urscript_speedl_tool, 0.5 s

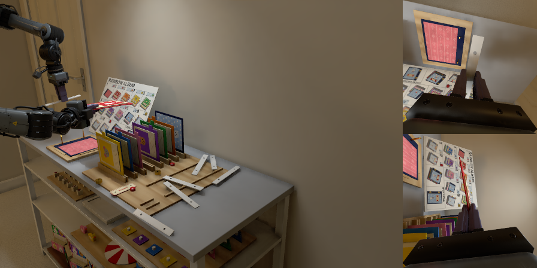R -405 316 1174, 26 3 96, -5 -100 5, 5. L -636 342 1447, 7 99 8, -70 0 71, 19. Base. Camera 555, 0 34 94, 100 1 0

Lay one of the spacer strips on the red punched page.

speedl(in_tool([0.029, -0.015, 0.009, 0.00, 0.00, 0.00]), a=5) # right
rq_move(255) # right
speedl(in_tool([0.001, 0.000, 0.015, 0.00, 0.01, 0.00]), a=5) # left
rq_move(216) # left
set_base([0.000, 0.010, 0.000])
